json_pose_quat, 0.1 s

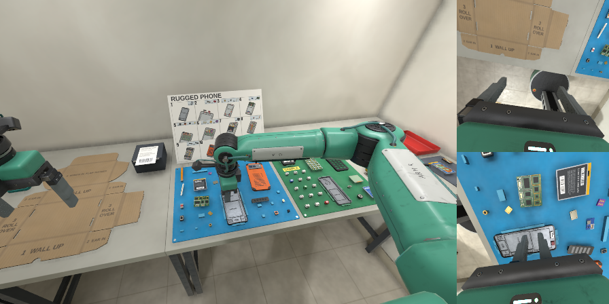R 536 -88 35, 0 1 -100, 100 -1 0, 21. L 432 323 236, 0 0 -100, 0 -100 0, 110. Base. Camera 140 -16 554, 77 -15 -62, -19 -98 0
{"right": {"position": [0.536, -0.088, 0.035], "rotation": [0.001, -0.710, -0.704, -0.003], "gripper": 0.021}, "left": {"position": [0.432, 0.323, 0.236], "rotation": [0.000, 1.000, 0.000, -0.001], "gripper": 0.110}, "base": [0.000, 0.000, 0.000]}

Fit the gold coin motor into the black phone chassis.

{"right": {"position": [0.495, -0.055, 0.035], "rotation": [0.001, -0.715, -0.699, -0.003]}, "left": {"position": [0.432, 0.324, 0.236]}}
